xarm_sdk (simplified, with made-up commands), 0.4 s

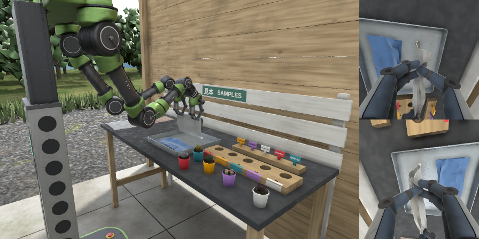R 675 -80 977, 15 1 -99, -99 0 -15, 0, tips 0 -5 141, 12 6 144, -12 7 144. L 675 81 977, 15 0 -99, 99 1 15, 0, tips 0 6 142, 12 -5 144, -12 -5 144. Base. Camera -211 -1118 1320, 57 78 -25, 81 -59 -1
right.set_servo_cartesian([675.3, -80.1, 977.4, -171.4, 0.3, -89.7])
right.set_gripper_position(0)
right.move_thumb(0.0, -5.2, 141.5)
right.move_index(11.5, 6.2, 144.3)
right.move_middle(-11.5, 6.6, 144.4)
left.set_servo_cartesian([675.0, 81.1, 976.8, 171.4, 0.0, 90.4])
left.set_gripper_position(0)
left.move_thumb(0.0, 5.8, 141.6)
left.move_index(11.5, -5.3, 143.7)
left.move_middle(-11.5, -5.2, 143.6)
base.move(0.0, 0.0, 0.0)

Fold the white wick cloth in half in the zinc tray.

right.set_servo_cartesian([619.4, -80.0, 991.2, -176.5, 0.2, -89.7])
right.move_thumb(0.0, 15.5, 128.9)
right.move_index(11.5, -11.2, 135.1)
right.move_middle(-11.5, -11.2, 135.3)
left.set_servo_cartesian([618.8, 81.0, 991.0, 176.7, -0.1, 90.4])
left.move_thumb(0.0, -14.8, 128.7)
left.move_index(11.5, 11.0, 135.5)
left.move_middle(-11.5, 11.4, 134.8)
base.move(0.0, 0.1, 0.0)
